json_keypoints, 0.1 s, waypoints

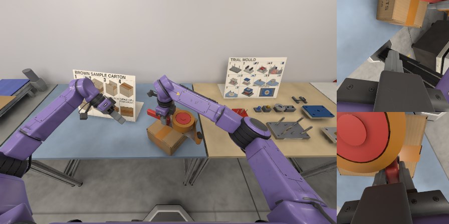R 524 13 178, 0 0 -100, -89 46 0, 26. L 499 223 207, -21 -61 -77, -52 -59 61, 0. Base. Head 0 49. Camera 128 -2 692, 66 0 -75, 0 -100 0
{"right": {"points": [524.8, 12.8, 298.4, 545.0, 2.3, 178.3, 503.9, 23.4, 178.5]}, "left": {"points": [524.9, 295.3, 298.9, 494.2, 216.8, 212.9, 504.7, 228.7, 200.7]}, "base": [0.0, 0.0, 0.000], "head": [0.001, 0.849]}

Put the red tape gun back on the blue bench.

{"right": {"points": [524.5, 15.7, 298.6, 534.3, 10.1, 178.7, 516.1, 19.4, 178.6]}, "left": {"points": [525.1, 297.3, 298.1, 494.6, 218.5, 212.3, 505.0, 230.4, 200.0]}, "base": [13.6, 0.7, 0.105], "head": [-0.004, 0.848]}
